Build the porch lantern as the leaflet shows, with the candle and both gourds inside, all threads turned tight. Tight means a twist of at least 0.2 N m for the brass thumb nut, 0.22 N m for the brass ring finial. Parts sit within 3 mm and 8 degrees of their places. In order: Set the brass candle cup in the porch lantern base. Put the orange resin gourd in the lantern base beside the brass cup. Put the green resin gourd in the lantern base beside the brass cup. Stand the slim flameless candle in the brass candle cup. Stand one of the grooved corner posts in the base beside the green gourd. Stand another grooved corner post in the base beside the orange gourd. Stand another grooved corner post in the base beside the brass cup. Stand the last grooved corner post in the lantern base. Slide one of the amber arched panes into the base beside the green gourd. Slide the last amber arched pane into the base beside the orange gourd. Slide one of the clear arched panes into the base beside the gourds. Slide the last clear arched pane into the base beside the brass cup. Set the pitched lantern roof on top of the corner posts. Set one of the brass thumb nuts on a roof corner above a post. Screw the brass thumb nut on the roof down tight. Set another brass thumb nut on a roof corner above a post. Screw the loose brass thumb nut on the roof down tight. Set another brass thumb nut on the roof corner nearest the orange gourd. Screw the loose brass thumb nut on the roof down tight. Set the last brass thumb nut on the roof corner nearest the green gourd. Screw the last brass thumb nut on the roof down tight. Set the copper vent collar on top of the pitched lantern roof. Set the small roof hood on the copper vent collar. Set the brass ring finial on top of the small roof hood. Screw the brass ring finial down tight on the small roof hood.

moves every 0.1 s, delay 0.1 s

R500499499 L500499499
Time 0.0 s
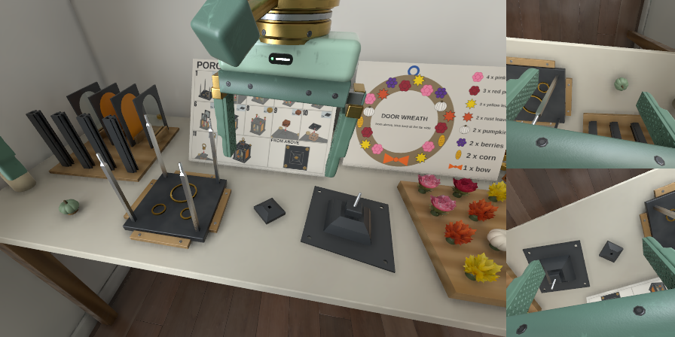C540 R509544297500600499405500532110e571499261 L410550304499600500405499532110e387489236 E518540

hold
L499499500501499499500
R500500500 L496500500501499497500
L494500500502498495500e490511494
L492499500503497494500e486516492
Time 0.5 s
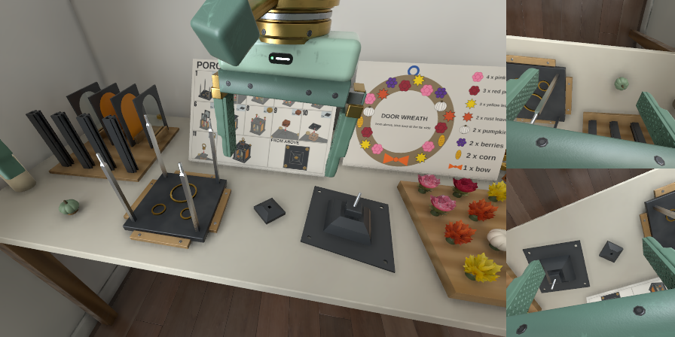C540 R509544297500600499405500532110e571499261 L409550304502600501405502531110e386490236 E518540

L491500501504496492500e483521491
L490501502504497491500e481525491
L490503503505497489500e480529492
L491504504505497488500e479534493
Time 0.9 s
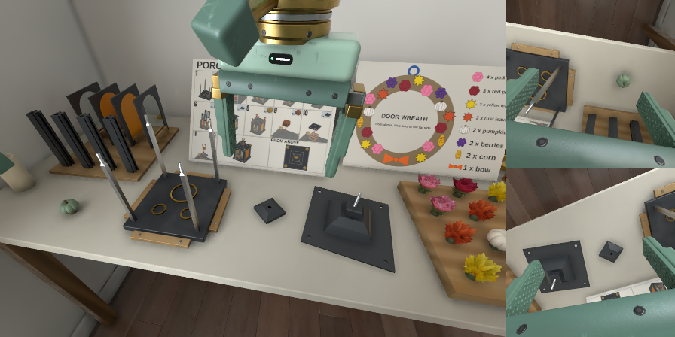C540 R509544297500600499405500532110e571499261 L405551305514599507404512527110e379498232 E518540

L493506505505498487500e480538497
L496507508504499487500e481541501
L499508511504500486500e482543506
L503508514505502486500e484544511
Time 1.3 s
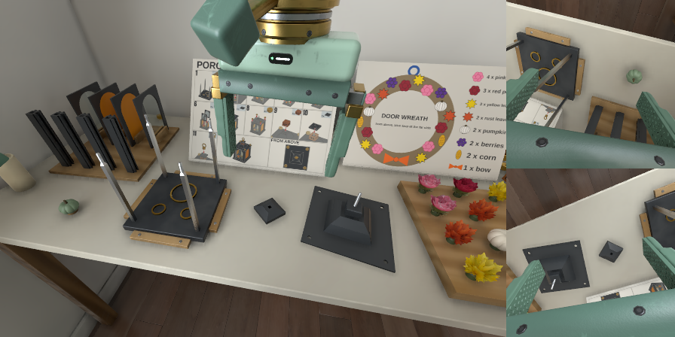C540 R509544297500600499405500532110e571499261 L403553308533593514408529525110e370513230 E518540

L508507516505504487500e488542517
L513505519504505488500e491540522
L517502521504506490500e495535529
L520498522505508492500e498530531
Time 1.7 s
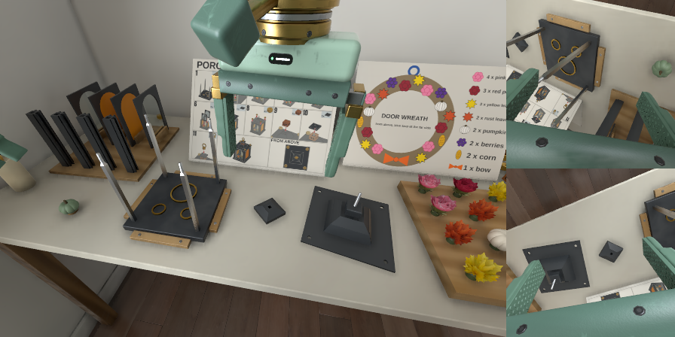C540 R509544297500600499405500532110e571499261 L406556315551584518416544533110e365531237 E518540

L523495522505509493500e501525533
L525490522506509495500e504517535
L525486521506508498500e506509536
L525483519506508499500e507503534
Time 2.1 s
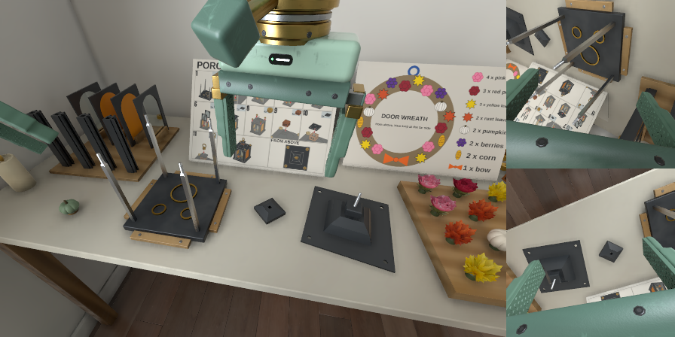C540 R509544297500600499405500532110e572499261 L416554325560578516426548547110e366542251 E518540

L524480517506508501500e508497531
L521479515506507502500
L519478513506506503500
L516478511506505503500e509489521
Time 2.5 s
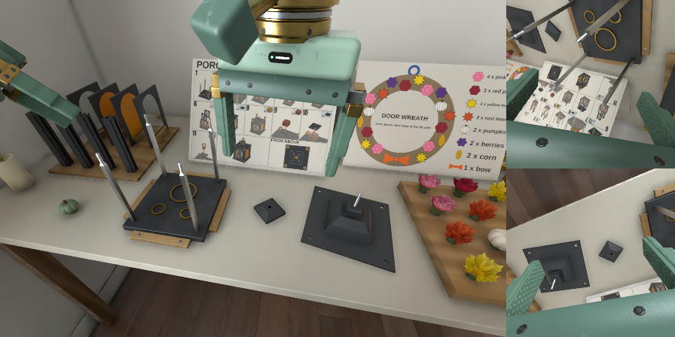C540 R509543296500600499405500532110e571499261 L425545332561578516431542558110e369541265 E518540

Re500499499 L514479508506504504500e508486515
Re500499499 L511480506506503504500e507485511
L509482504505502504500e507487509
L506486504503501503500e506489507
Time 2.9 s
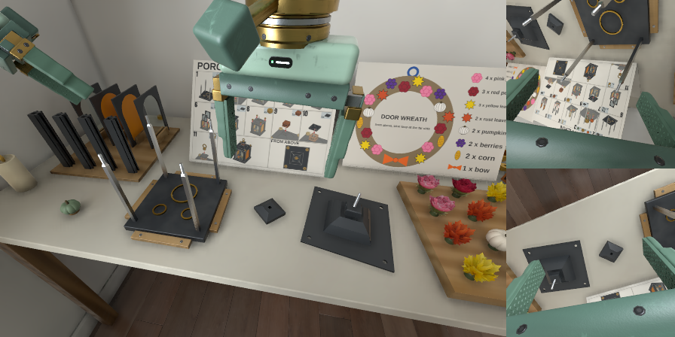C540 R509544297500600499405500532110e571499262 L431538336557580519432533565110e373536272 E518540

L504489502503501502500e504491504
L502493500
L501497499501500501500
hold
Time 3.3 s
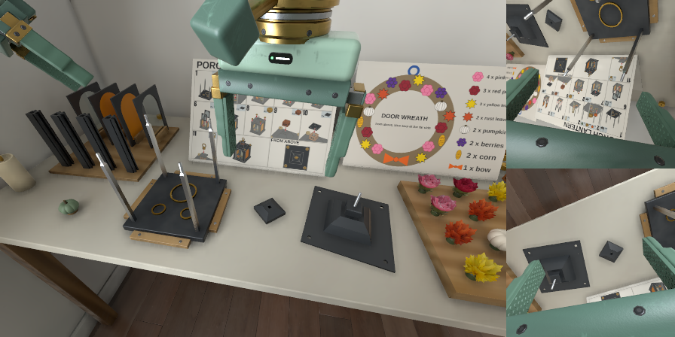C540 R509544297500600499405500532110e571499261 L432533336555581521432529567110e374532274 E518540

hold
hold
L500499500
hold
L502501500499500501500
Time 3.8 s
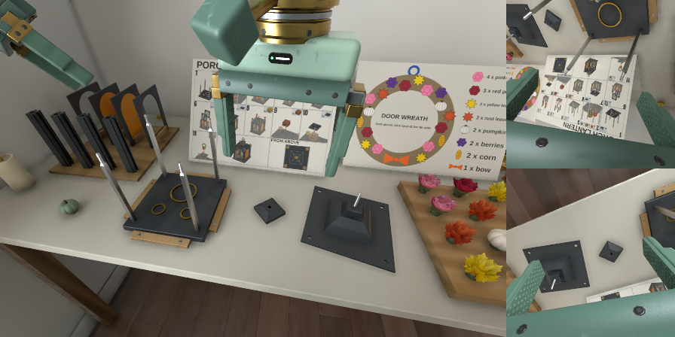C540 R509544297500600499405500532110e571499261 L432533337555581521432529567110e375532274 E518540

L508505501497500505500
L518512503493500511500
L529520505489500517500
L536527505488500522500e532477535
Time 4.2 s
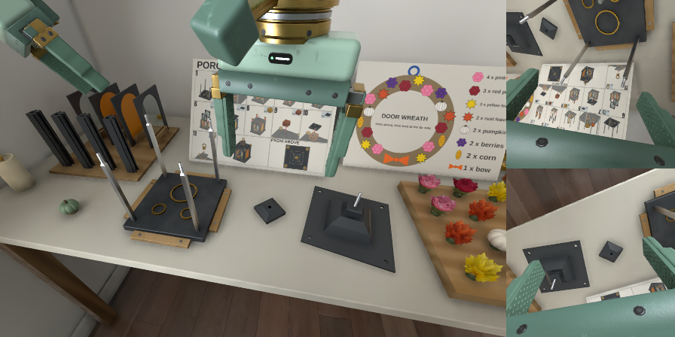C540 R509544297500600499405501532110e571499261 L437537338546588515429526565110e377529277 E518540

L538531504489500525500e540481540
L537531502491500525500e543485538
L534528500494500522500e541489532
L526522499496500517500e535494525
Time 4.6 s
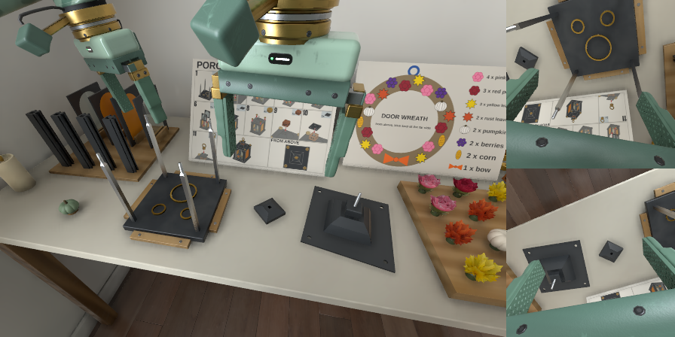C540 R509544297500600499405501532110e571499261 L453550339513599501422509562110e393520293 E518540

L516514498498501510500
L507505498499501504500
L501500499500500501500
hold
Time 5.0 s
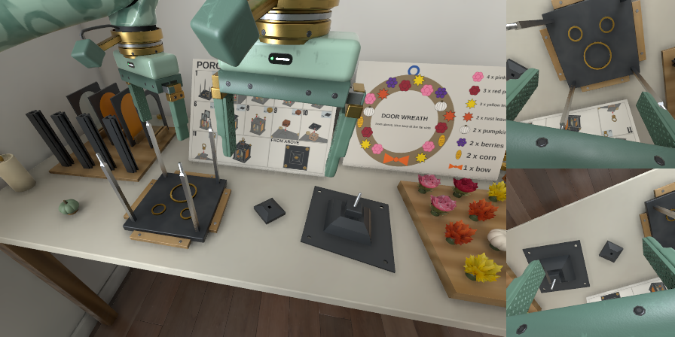C540 R509544297500600499405500532110e571499261 L459555339499600498422501562110e403519300 E518540

hold
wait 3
L499498498
hold
L500499499
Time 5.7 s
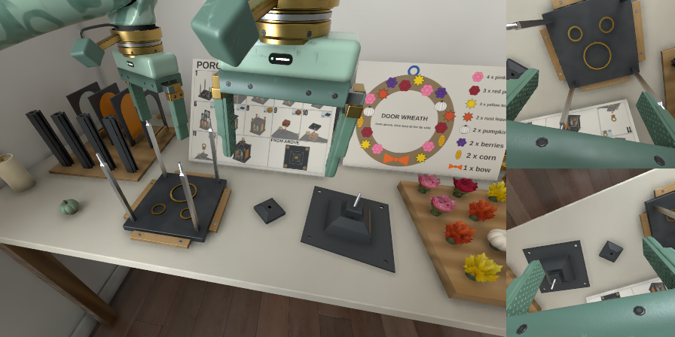C540 R509544297500600499405500532110e571499261 L458554339500600498422501562110e403518299 E518540

hold
hold
R500499499
R499498499500501502500
R497497498500503506500e508500498
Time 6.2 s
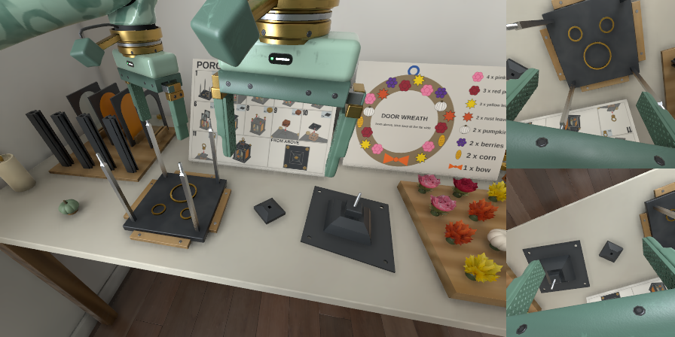C540 R509544297500600499405500532110e571499261 L459554339500600498422501562110e403518299 E518540

R495496497499506511500e513499496
R492493495498509515500e518499494
R489488494496513520500e523500493
R486482492494517525500e528500490
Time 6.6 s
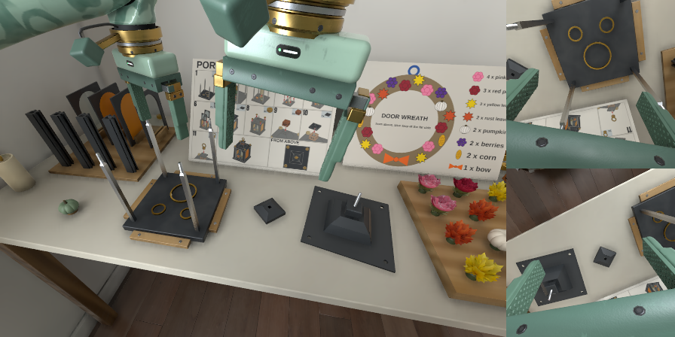C540 R507542296486599499409488539110e576498260 L459554339500600498422501562110e403518299 E518540

R484475491491520530500e532501487
R483467491488524533500e533503486
R484457493483527537500e536504482
R488449495479528539500e536504480
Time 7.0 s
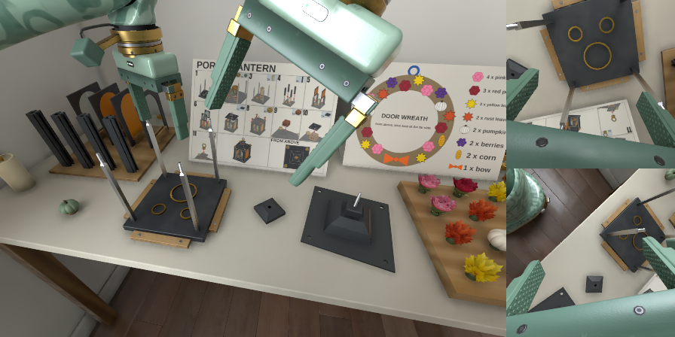C540 R500532293448585497435462566110e588499254 L459554339500600498422501562110e403518299 E518540

R494442498476529540500e536507479
R502439503473529539500e534508478
R511440508471528539500e531509478
R520442512470525538500e529510478
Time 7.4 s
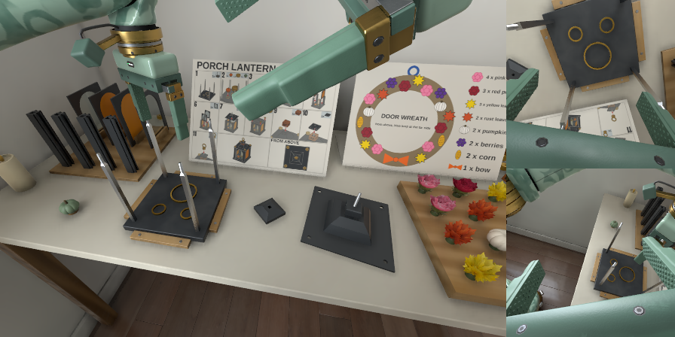C540 R497513292414551504483465592110e602501246 L459554339500600498422501562110e403519300 E518540

R526450513472522535500
R528458514474519531500
R527468513478515526500
R524477511482511521500
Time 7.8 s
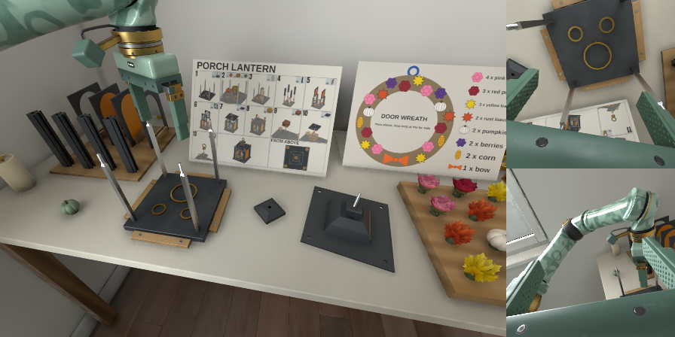C540 R507489298404506528528514595110e613505237 L459555339500600498422501562110e403519300 E518540

R517486508488508514500
R509492504494504508500
R503497501
hold
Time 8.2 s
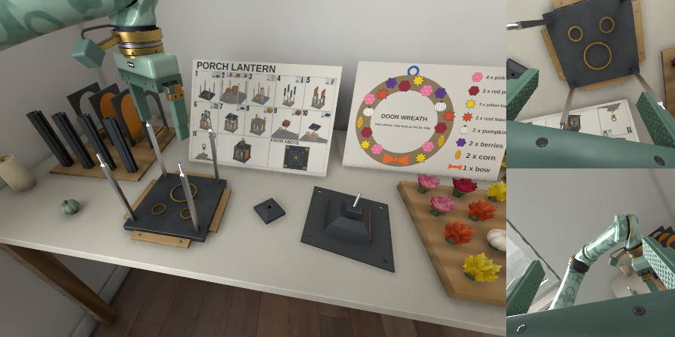C540 R515482302409491540534538586110e617507233 L459555339500600498422501562110e403519300 E518540

hold
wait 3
R499499498
hold
hold
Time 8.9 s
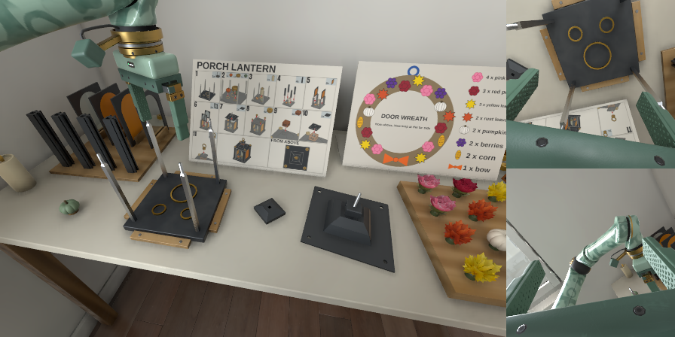C540 R515482302409490540533539586110e617508233 L459555339499600498422501562110e403519299 E518540

hold
hold
R501497500499501501500
R504494503498503503500
R508490507496505507500
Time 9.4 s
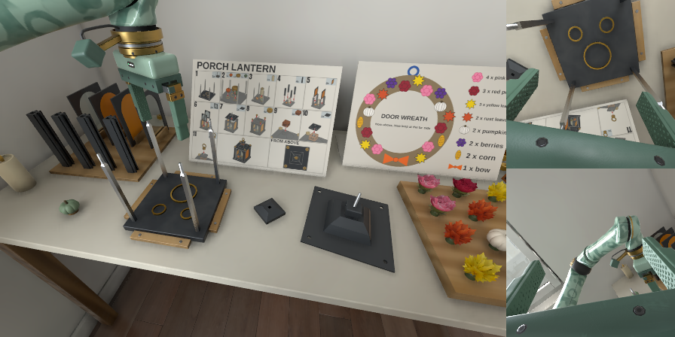C540 R515482302409490541534540585110e617507233 L459555339499600498422501562110e403519299 E518540

R513487511494507510500e502500496
R518485515492509513500e503499493
R524484519490512516500
R530485523488515518500
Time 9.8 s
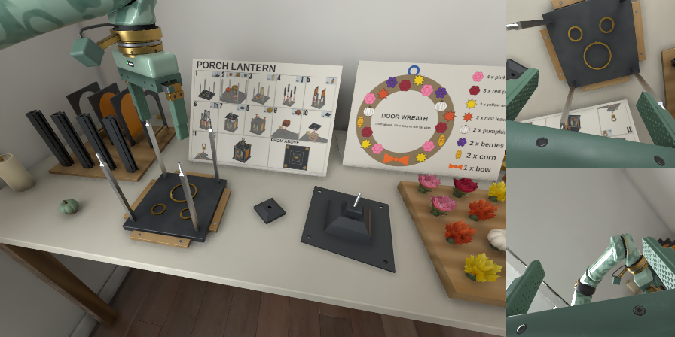C540 R521476307417481552536553577110e618506231 L459554339500600498422501562110e403518299 E518540

R537488527485517519500
R543495528482518520500e505502493
R549503529479520521500e506505494
R553514527476522520500e506505493
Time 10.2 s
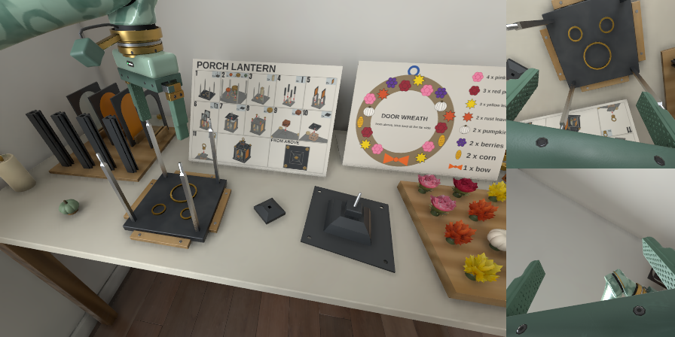C540 R537473319439475575533578553110e620507228 L459554339500600498422501562110e403519299 E518540

R556525524473523520500e506504491
R555535517471523518500e506504491
R552545509469522516500e506504491
R548553500467520514500e506505491
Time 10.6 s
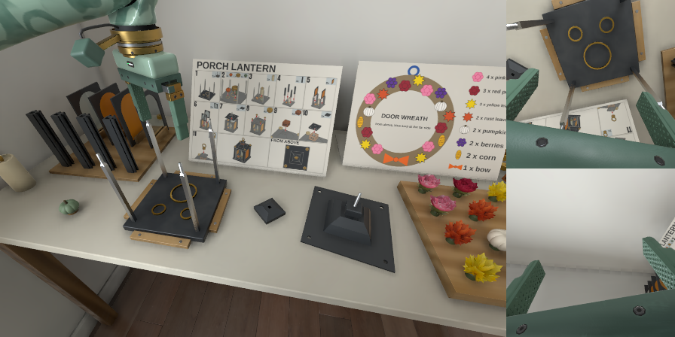C540 R560485328471497596519598509110e622510225 L459554339500600498422501562110e403519299 E518540

R543559490465519512500e505503490
R538563481464517510500e505504491
R539575472460516507500e506506490
R542588464457515504500e507510491
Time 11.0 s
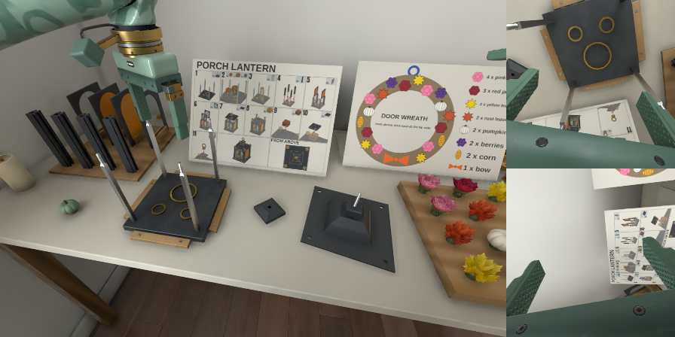C540 R576506324491535593501594465110e625512221 L459554339500600498422501562110e403518299 E518540

R540589455456513502500e508512490
R532578448458509501500e507512492
R525564445461505501500e506511493
R520552446465502500500e505510494
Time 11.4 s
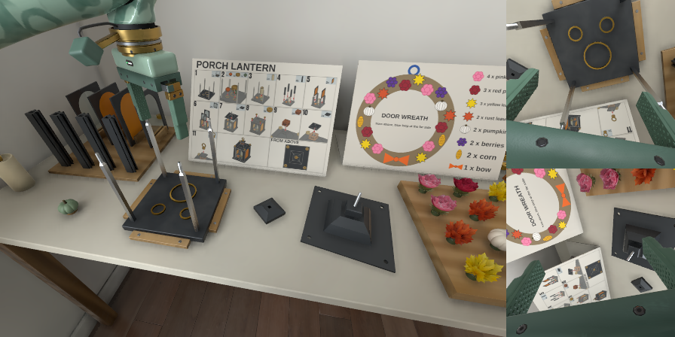C540 R593543303502585553486552416110e628517216 L458554339500600498422501562110e403518299 E518540

R516541449469500500500e504508494
R512532455473499501500e503506495
R509522462478498501500e503507497
R507516470483498501500
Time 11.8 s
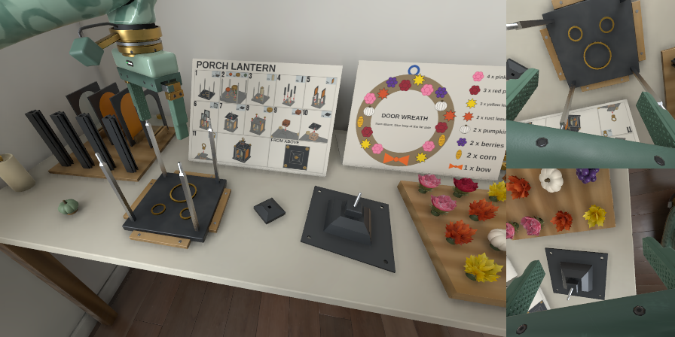C540 R599559284500599514486514402110e631521213 L459554339500600498422501562110e403518299 E518540

R505511478488498500500
R503506486492499500500
R501502493
hold
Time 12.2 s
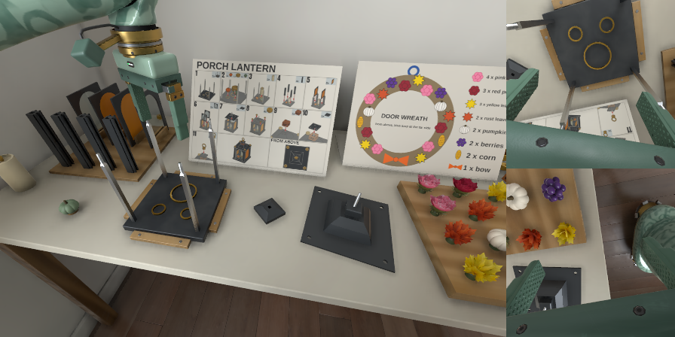C540 R601564276500600499488499401110e631523212 L459554339500600498422501562110e403519299 E518540

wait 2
R500500500 L499500500
R500501500e500499500 Le499500500
Re500497499 L500501499
Re499494499 Le499495498
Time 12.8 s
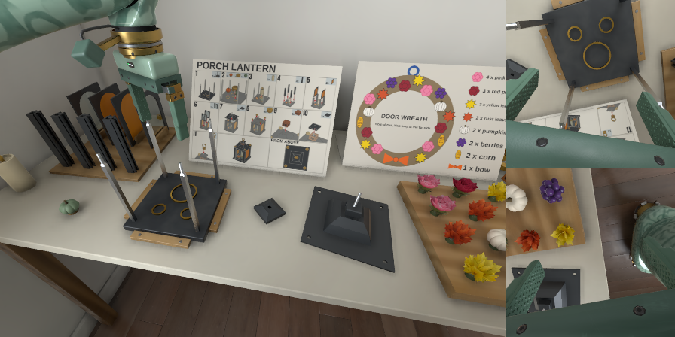C540 R601564276500600499488499401110e631523212 L458555339499600498422501562110e403519300 E518540

Re499492499 Le500493498
R500500500e498490498 L500500500e499491498
Re499488497 Le499490497
Re498488498 Le500491497
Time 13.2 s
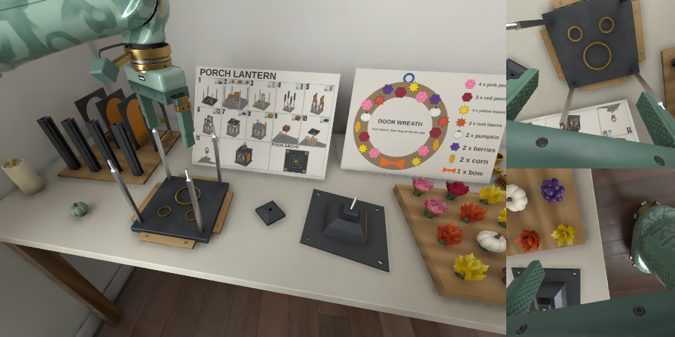C540 R602571279500600499488499401110e632526214 L460561343499600498422501562110e404522302 E518540

Re498488498 Le500491496
Re498488498 L500500499e500490496
Re497486498 Le500489496
Re497487498 Le500490496
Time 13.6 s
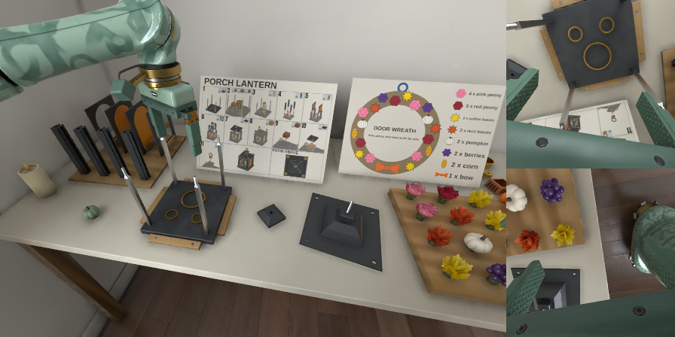C540 R603579283500600499488498401110e633529218 L461570347499600498422501562110e405527305 E518540

R500499500e498488498 Le500491496
Re498489499 Le500491496
Re498492499 L500499499e500493497
R500499499 L500498499e500495498
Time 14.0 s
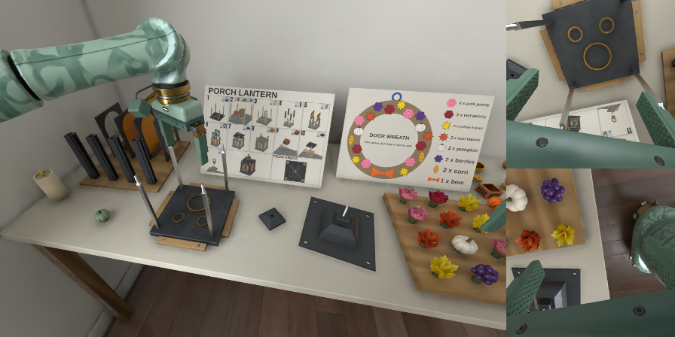C540 R605588288499600499488499401110e633533221 L462579351499600498422501562110e407531308 E518540

R500498499 Le500497499
hold
hold
hold
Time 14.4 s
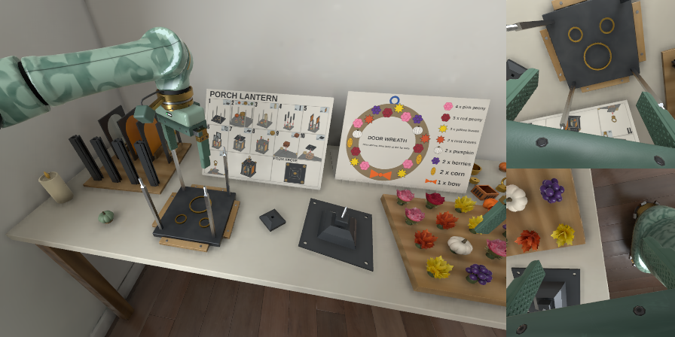C540 R605590289500600499488499401110e633534222 L463581352499600498422501562110e407532308 E518540

hold
B500498501
B501493504
B503486508
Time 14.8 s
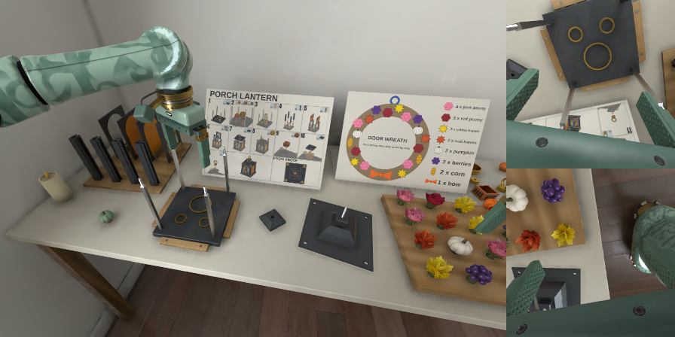C540 R605590289500600499488499401110e633534222 L463581352499600498422501562110e408532308 E518540

B504479513
B505472516
R500500499 B507466520
B508460524
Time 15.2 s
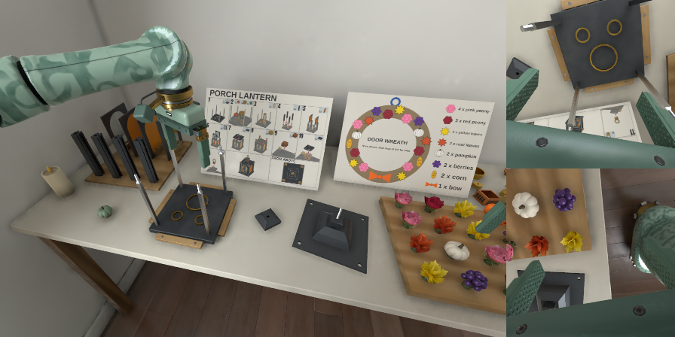C540 R605590289500600499488499401110e632534221 L463581352499600498422501562110e407532309 E518540

B510453528
B511448530
B512444533
B513439536
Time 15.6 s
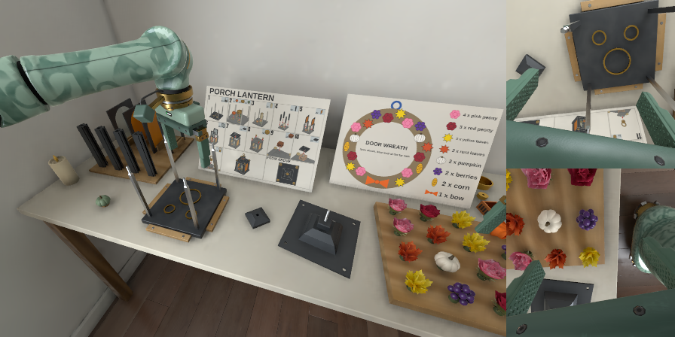C540 R605590289500600499488499401110e630534221 L463581352499600498422501562110e406532310 E518540

B514435538
B514432540
B515430541
B516428542
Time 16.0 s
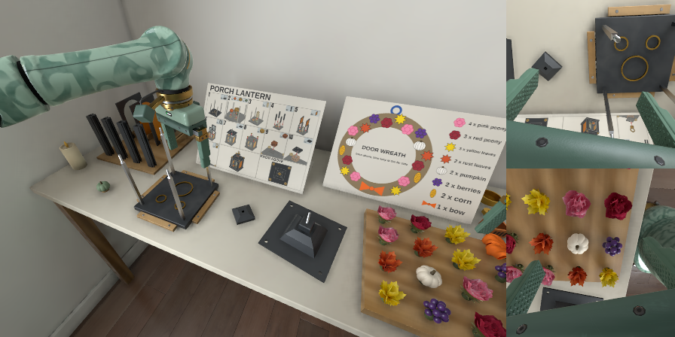C540 R605590289500600499488499401110e633534222 L463581352499600498422501562110e407532308 E518540

B516426543
B516425544
B516425544
B517426544
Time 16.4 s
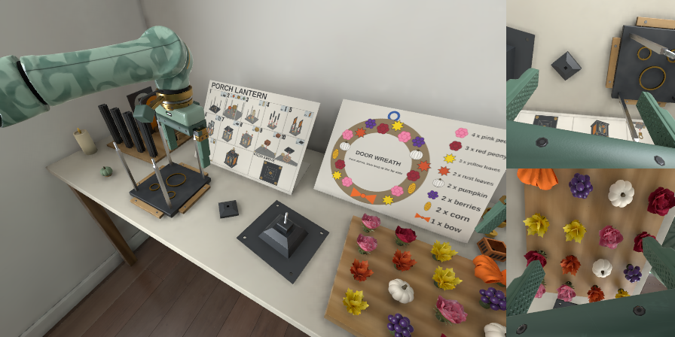C540 R605590289500600499488499401110e629534220 L463581352499600498422501562110e405532311 E518540

B516429542
B515431541
B514433539
B514435538
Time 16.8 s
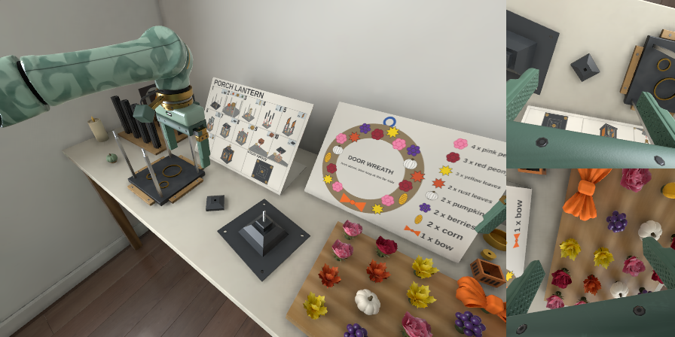C540 R605590289500600499488499401110e630534220 L463581352499600498422501562110e405532310 E518540

B513440535
B512445532
B511449530
B509455526
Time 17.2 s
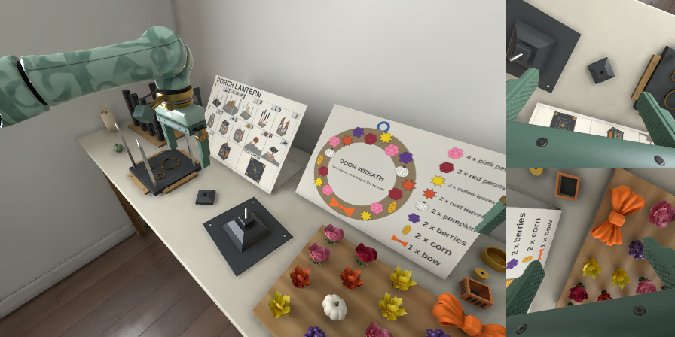C540 R605590289500600499488499401110e633534222 L463581352499600498422501562110e407532308 E518540

B507460523
B506466520
B506473516
B504480512
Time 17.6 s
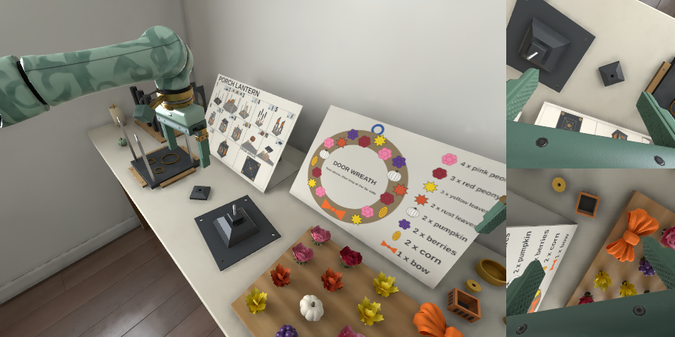C540 R605590289499600499488499401110e633534222 L463581352499600498422501562110e407532308 E518540

B502487508
B501494504
hold
hold
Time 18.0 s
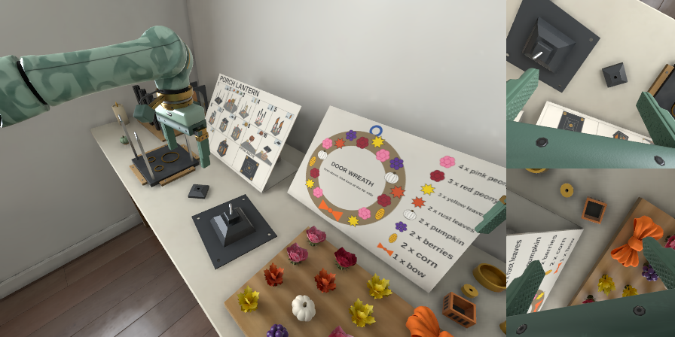C540 R605590289499600499488499401110e633534222 L463581352499600498422501562110e407532309 E518540

hold
hold
E495499
E477496
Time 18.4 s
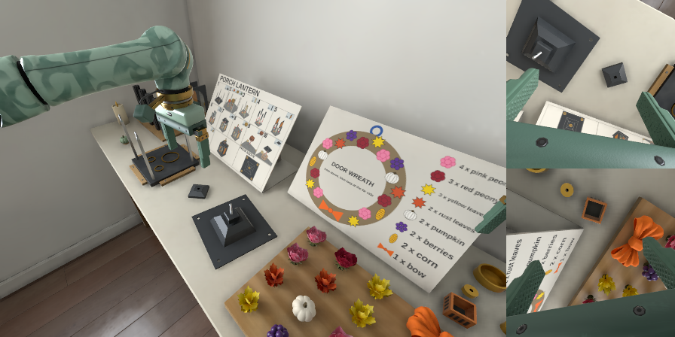C540 R605590289500600499488499401110e633534222 L463581352499600498422501562110e407532308 E518540

E447490
E412484
E381478
E360474
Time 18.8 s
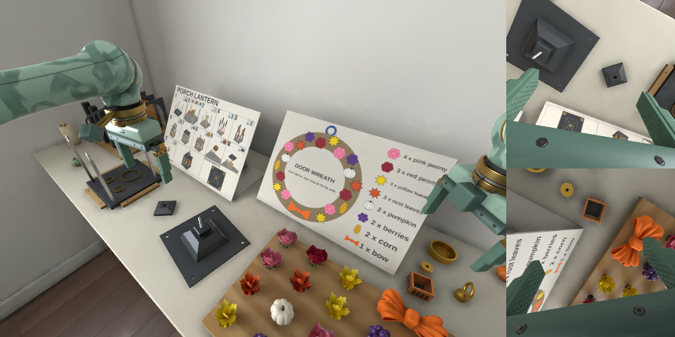C537 R587591310500600499511499401110e630535252 L434582340500600498409501542110e390533284 E505537

E352472
E356473
E373476
E402482
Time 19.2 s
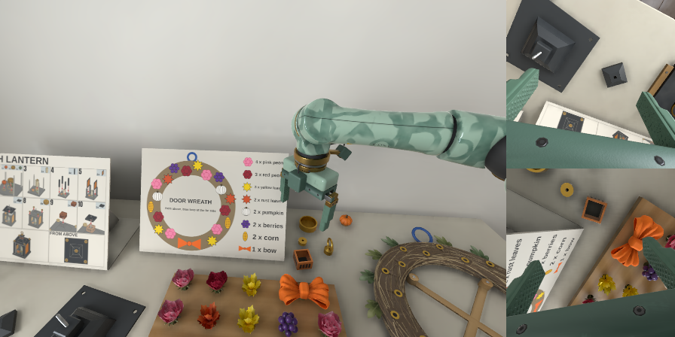C531 R523594343501600499566499425110e591538319 L380585280501600498401501483110e376536209 E470531

E439489
hold
hold
hold
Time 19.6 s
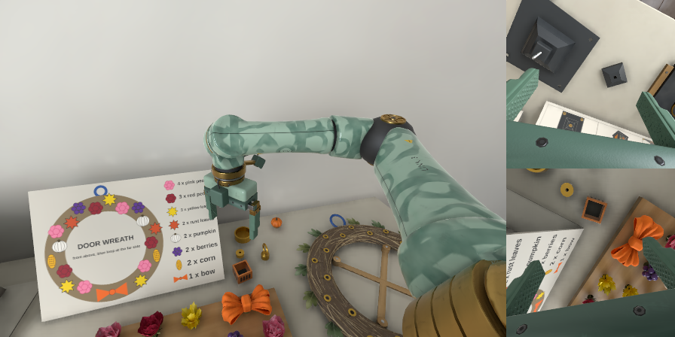C528 R490596344501600499583499445110e562539339 L369586246501600499409501458110e384538177 E455528

hold
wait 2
R504500505
R508502512
R514505521
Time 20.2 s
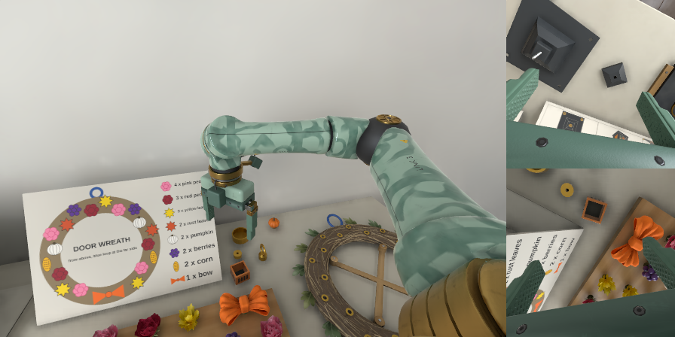C528 R489596345501600499584499446110e561540340 L369586244501600499410501457110e384538175 E454528

R520509530500500500491
R524514536
R526519539501500500490
R526523540
